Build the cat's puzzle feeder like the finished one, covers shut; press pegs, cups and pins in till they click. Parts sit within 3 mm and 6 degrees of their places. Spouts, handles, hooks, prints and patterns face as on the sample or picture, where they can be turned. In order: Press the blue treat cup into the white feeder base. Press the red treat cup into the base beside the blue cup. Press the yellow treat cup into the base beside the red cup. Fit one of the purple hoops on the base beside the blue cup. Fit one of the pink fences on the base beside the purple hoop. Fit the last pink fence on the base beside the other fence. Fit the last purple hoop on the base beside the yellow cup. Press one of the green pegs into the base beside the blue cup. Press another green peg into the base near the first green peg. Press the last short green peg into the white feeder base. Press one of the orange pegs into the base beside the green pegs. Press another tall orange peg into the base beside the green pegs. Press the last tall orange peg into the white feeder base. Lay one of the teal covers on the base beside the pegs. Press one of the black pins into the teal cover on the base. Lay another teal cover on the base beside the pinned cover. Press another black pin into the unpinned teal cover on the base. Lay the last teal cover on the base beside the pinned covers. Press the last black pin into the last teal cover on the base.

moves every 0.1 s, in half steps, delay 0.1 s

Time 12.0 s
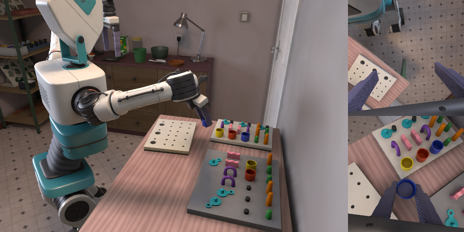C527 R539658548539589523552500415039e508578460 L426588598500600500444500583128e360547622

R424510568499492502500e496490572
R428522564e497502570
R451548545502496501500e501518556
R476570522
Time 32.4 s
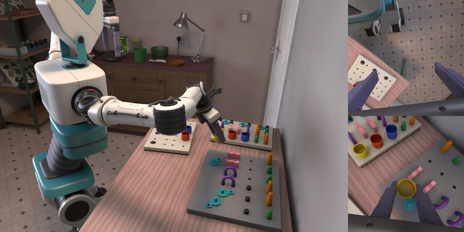C527 R548658512542589519541499409040e499590426 L426588598500600500444500583128e360547622

R409502558e519476543
R412500557
R411502559
R414512558
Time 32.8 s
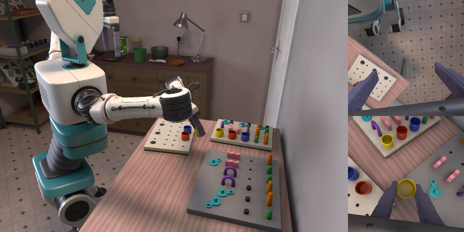C527 R529658524542589518541499409040e503585436 L426588598500600500444500583128e360547622

R420524552e521484576
R445552534e518504561
R473576517e516524539
R491570507
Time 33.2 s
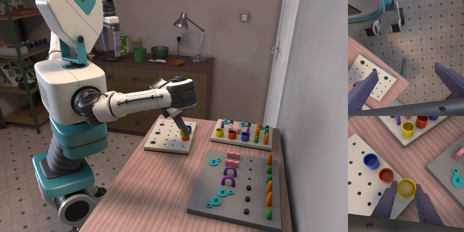C527 R514669534542589518541499409040e509585454 L426588598500600500444500583128e360547622

R497546501
R500522500
hold
hold
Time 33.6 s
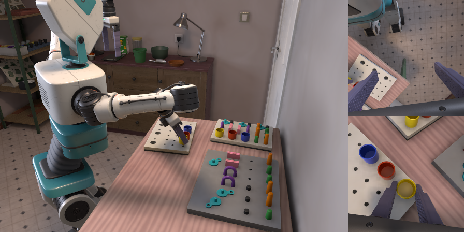C527 R513675534541589519542500409040e510588456 L426588598500600500444500583128e360547622

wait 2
R500508500
R502514501
R502518501
R500518500
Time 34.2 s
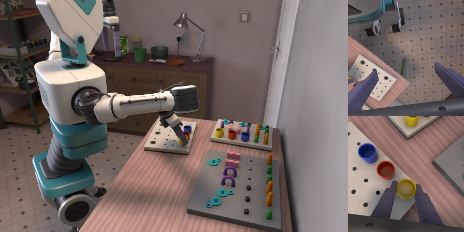C527 R514676534541589519542500409040e510589456 L426588598500600500444500583128e360547622

hold
R498504499
hold
R500500500
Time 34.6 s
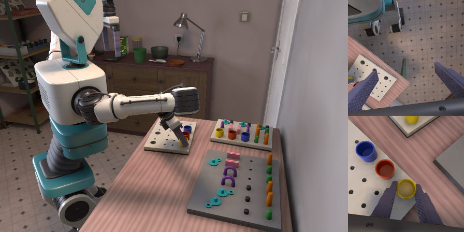C527 R514679534541589519542500409040e510590457 L426588598500600500444500583128e360547622

R500502500
R499514497499500502500
R499526493498500506500
R497538490495500507500
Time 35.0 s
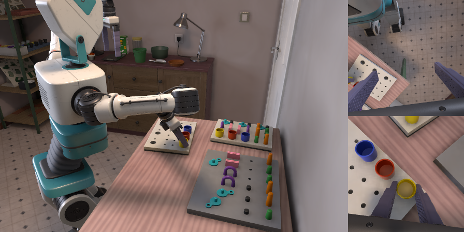C527 R514679534541589519542500409040e511591457 L426588598500600500444500583128e360547622

R496550488493502508500
R495552487
R496546488
R499524493496500505500e501500503
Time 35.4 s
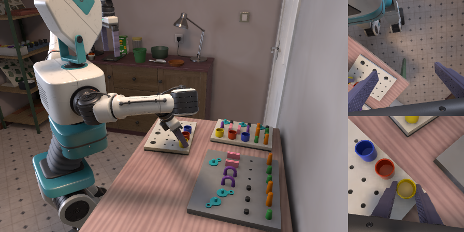C527 R514680534541589519542500409040e511592457 L425588598500600500444500583128e360547622

R499502497499500502500e498492504
R500496500
R500496500500500500500
hold
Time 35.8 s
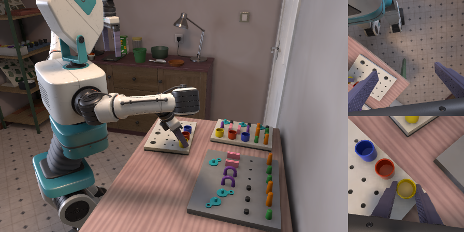C527 R514680534541589519542500409040e511591457 L426588598500600500444500583128e360547622

hold
R500496500500500500510
hold
hold
hold
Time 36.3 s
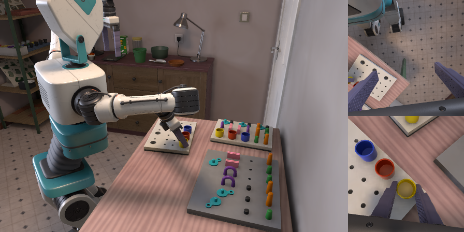C527 R514679535542589519542500409049e511590457 L426588598500600500444500583128e360547622

hold
hold
R500498500
R498480499
R501458498
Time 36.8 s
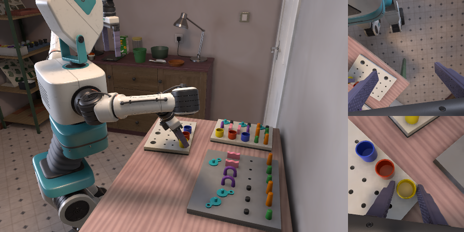C527 R514679534541589519542500409050e510590457 L426588598500600500444500583128e360547622

R509434489499504502500
R522424472499510502500e483466458
R543450448498520504500e481480440
R563484424498528506484e480502433
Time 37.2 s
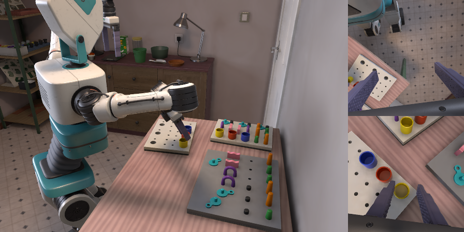C527 R517664530542589517537500407050e507584447 L426588598500600500444500583128e360547622

R572502415498534506500
R572506413498534504500
R571508412498534504500
R571508412498534506500
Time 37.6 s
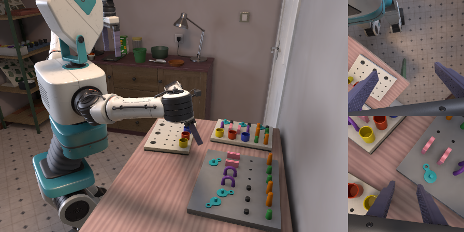C527 R533664511540591506513501401046e502588432 L426588598500600500444500583128e360547622

R572508413498532506500e480512459
R572506415498532504500e482508469
R569506416500532504500e485510474
R566506419500532504500
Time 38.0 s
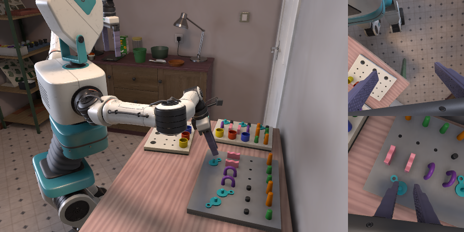C527 R547666495537593497491500400034e499591426 L426588598500600500444500583128e360547622

R554504436499526502500
R535504456499516502500
R517502479500508500500
R507500494
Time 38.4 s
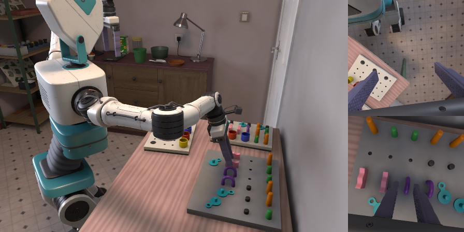C527 R559667480532594490471500404034e497593423 L426588598500600500444500583128e360547622

hold
hold
R499512502
R498526504
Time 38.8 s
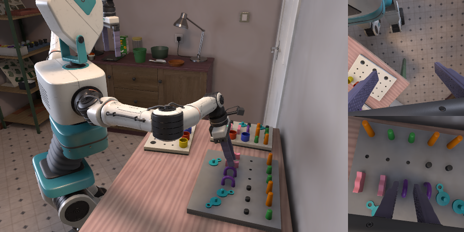C527 R559667479533594490471500404034e497593423 L426588598500600500444500583128e360547622

R499532502
R499530502
R500526500
R500522500
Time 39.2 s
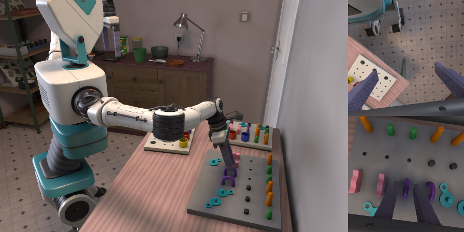C527 R559673480533594490471500404034e498594424 L426588598500600500444500583128e360547622

hold
R500504500
hold
R500500500500500500466
hold
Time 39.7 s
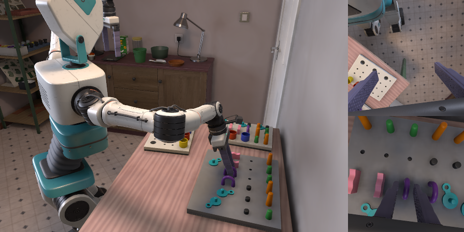C527 R559676480533594490471500404034e498595425 L426588598500600500444500583128e360547622

hold
hold
hold
hold
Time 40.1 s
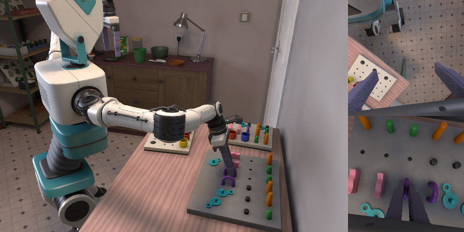C527 R559676480533594490471500404011e498595425 L426588598500600500444500583128e360547622

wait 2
R500480500
R498456499
R497428501e493478495
R494412508
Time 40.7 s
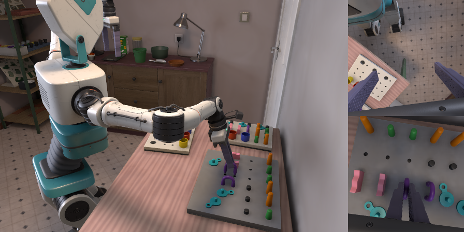C527 R559670480533594490471500404011e498594424 L426588598500600500444500583128e360547622

R479422535
R462444560499498502500
R452470580
R446492588500498500500
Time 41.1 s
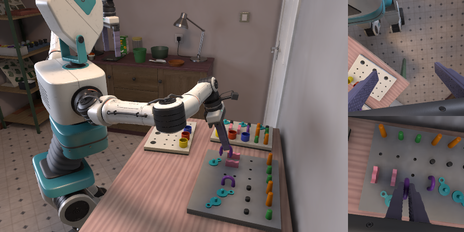C527 R553654489533594490471500404011e499588426 L426588598500600500444500583128e360547622

R444502589500496500500e524472562
R442502589e522470567
R443500591502498501500
R443502591502496501500
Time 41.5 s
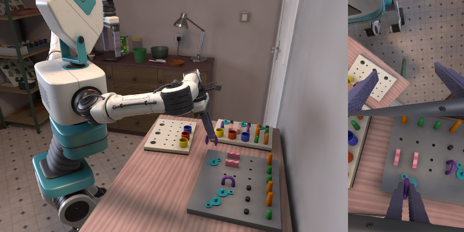C527 R540654509533594490473500404011e504582440 L426588598500600500444500583128e360547622

R444500589
R444500589500498500500
R443500591500496500500e506480591
R443500591e499482592
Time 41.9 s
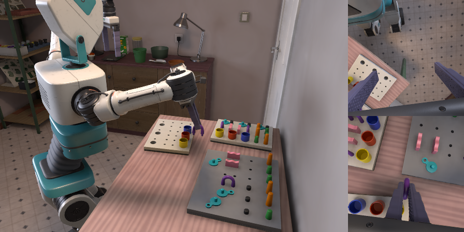C527 R528654529533594491475499403011e508579459 L426588598500600500444500583128e360547622

R444500589502498501500e495490591
R444500589502496501500e489494591
R444500589
R444502589500496500500
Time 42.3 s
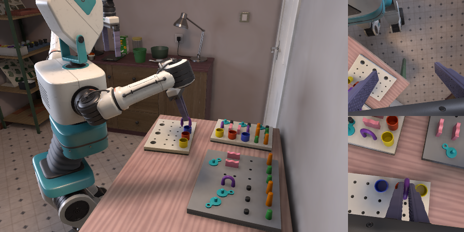C527 R514654552533594492478500403011e506575485 L426588598500600500444500583128e360547622

R446510588
R451522582502496501500
R466552555
R482574527
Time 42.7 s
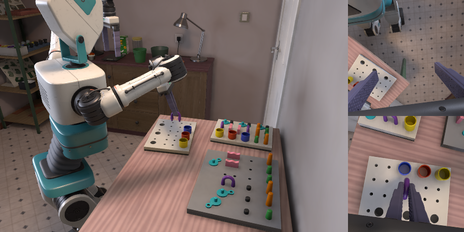C527 R504658568533594492480499402011e501578500 L426588598500600500444500583128e360547622

R494568508
R499546502
R500522500
R500508500
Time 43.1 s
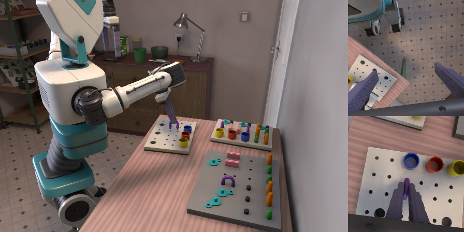C527 R502671570533594493480500402011e501585506 L426588598500600500444500583128e360547622

hold
hold
R501506498
R503512499
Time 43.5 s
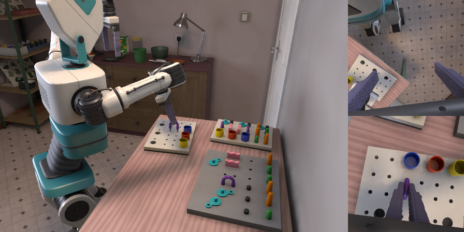C527 R502672570533594493480500402011e501586506 L426588598500600500444500583128e360547622

R503516499
R500516500
hold
hold
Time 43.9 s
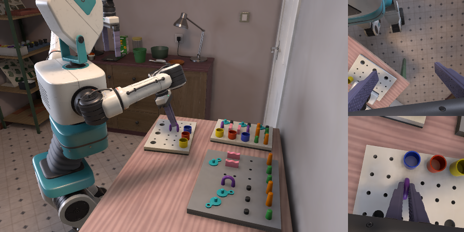C527 R503674570534594493480500402011e501587506 L426588598500600500444500583128e360547622

hold
R500520496499500502500
R500534496498500504500
R500530494
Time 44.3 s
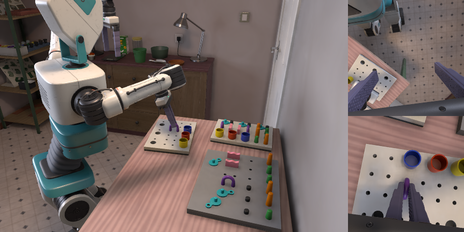C527 R503676570533594494480500402011e501588506 L426588598500600500444500583128e360547622

hold
hold
R500512496497500503500
R501504498497500501513
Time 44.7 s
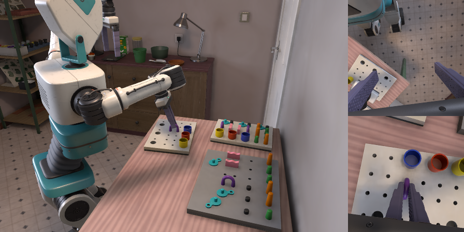C527 R503676570534594494480501402011e501588506 L426588598500600500444500583128e360547622

R501502498
hold
hold
R500500500
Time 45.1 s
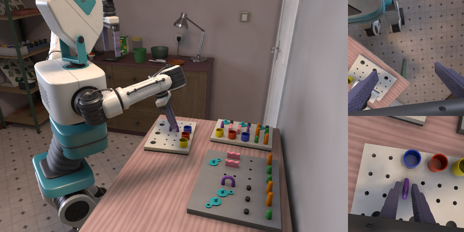C527 R503676569533594493480500402024e501588506 L426588598500600500444500583128e360547622

hold
R500496500
R498480499499500502500
R502462496
R516446483e504462474
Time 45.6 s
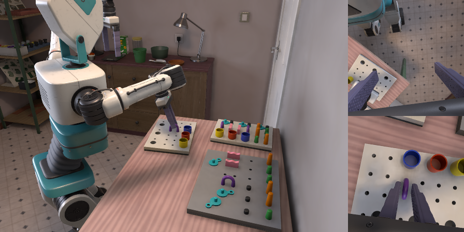C527 R503675569533594493480499402024e501588506 L426588598500600500444500583128e360547622

R533440466500502500500
R555462451
R569490437500504500510
R576502432500504500500
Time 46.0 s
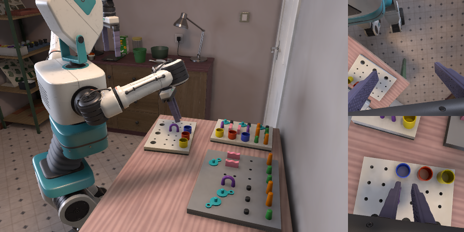C527 R510664563533594493479499402024e504581497 L426588598500600500444500583128e360547622

R575504433500504500500
R574504431
R574506431500504500500
R575506433
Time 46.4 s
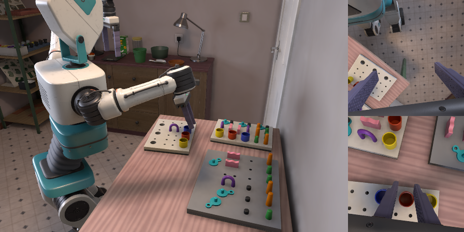C527 R528665546532594492476500403034e509582476 L426588598500600500444500583128e360547622

R575506433499504497500
R576504432e501504444
R576504432500504500500e500504448
R575502433500504500500e499508450
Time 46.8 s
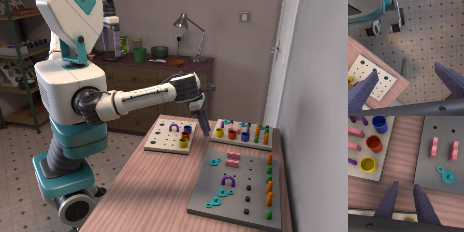C527 R543666532533594491474500403034e510584466 L426588598500600500444500583128e360547622

R573504433e499510456
R573506433499502497500
R569504437499504497500
R555502451
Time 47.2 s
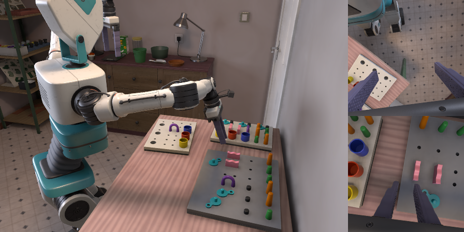C527 R559667517532594490472500404034e510586456 L426588598500600500444500583128e360547622

R537502468
R517500485
hold
R500498500
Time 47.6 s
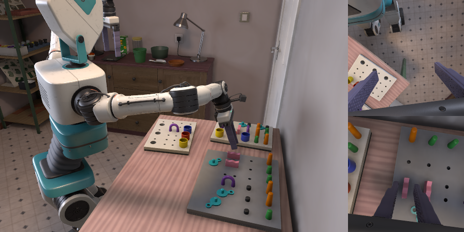C527 R568667510533594490471500404034e509588453 L426588598500600500444500583128e360547622

hold
R500504500
R500520500
R500538500
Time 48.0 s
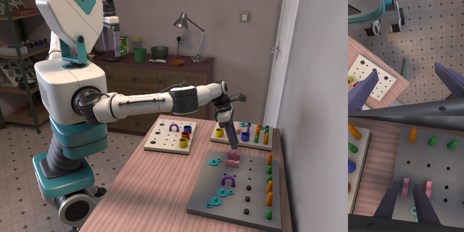C527 R568668509533594490471500404034e509589453 L426588598500600500444500583128e360547622

R500550500
R500552500
R500542500
R500530500
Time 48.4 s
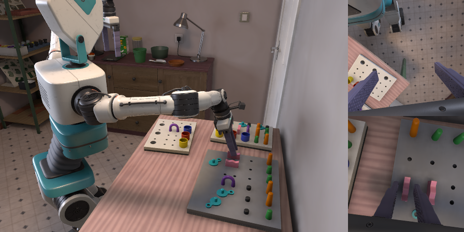C527 R568677509533594490471500404034e510592454 L426588598500600500444500583128e360547622

R500516500
R500504500
hold
R500500500500500500466
R500500500
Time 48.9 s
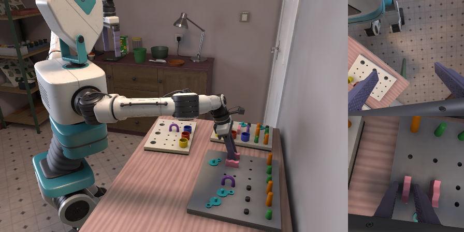C527 R568681509533594490471500404034e511594454 L426588598500600500444500583128e360547622

hold
hold
hold
hold
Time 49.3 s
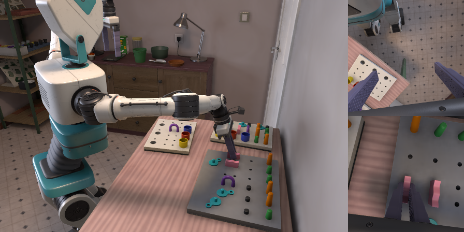C527 R568681509533594490471500404012e511594454 L426588598500600500444500583128e360547622

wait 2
R500480500
R500454500e496478494
R497426501e492462493
R491410505
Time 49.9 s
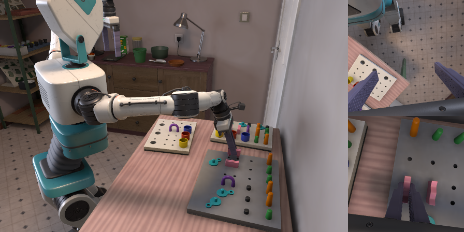C527 R568672510533594490471500404012e510589453 L426588598500600500444500583128e360547622

R467422523
R439446544499498502500
R423474557499496502500
R416492563500496500500
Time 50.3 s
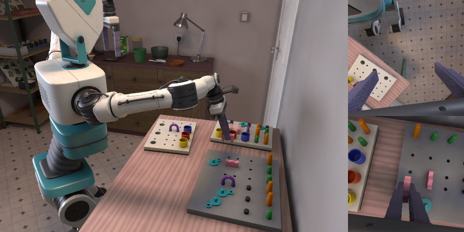C527 R556659518533594490473500404012e509583455 L426588598500600500444500583128e360547622

R413500564500496500500
R413500564e501482546
R413502564501498503500e499482549
R413502564499496502500
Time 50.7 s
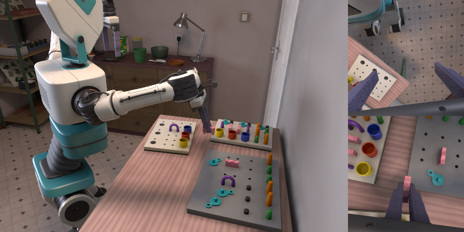C527 R537659532533594491475500403012e509580465 L426588598500600500444500583128e360547622

R411500563499496502500
R411500563500496500500
R413500564502496501500
R414502562502496501500
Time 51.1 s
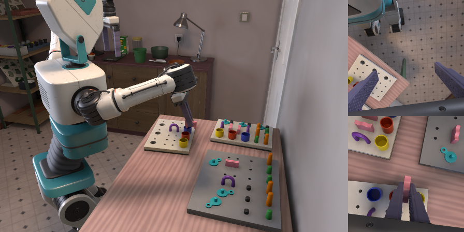C527 R517659546534594492478500403012e507578480 L426588598500600500444500583128e360547622

R415510560e481496577
R420524558500496500500e479502578
R447552541e486520559
R475576520e497538538
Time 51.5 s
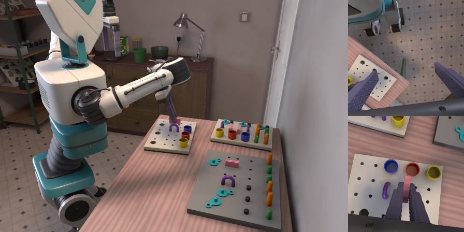C527 R502663557534594493480500402012e504578493 L426588598500600500444500583128e360547622

R493570506e503536519
R497548501e503524508
R500522500e501510503
hold
